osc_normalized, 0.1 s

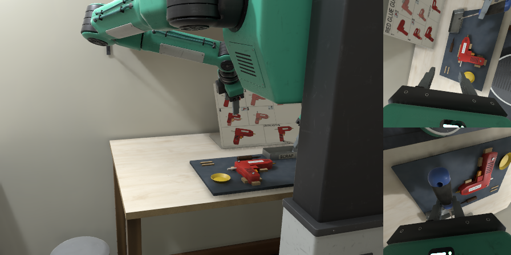R 438 -264 115, 29 28 -91, -1 96 29, 25. L 454 3 280, 51 -29 -81, -86 -7 -51, 60. Base. Camera -686 461 562, 92 -26 -29, -27 -96 1

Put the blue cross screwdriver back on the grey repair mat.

[0.002, -0.036, -0.024, -0.068, -0.052, 0.059, 1.00, 0.000, 0.000, 0.000, 0.000, 0.000, 0.000, -0.10, 0.000, 0.000, 0.000]
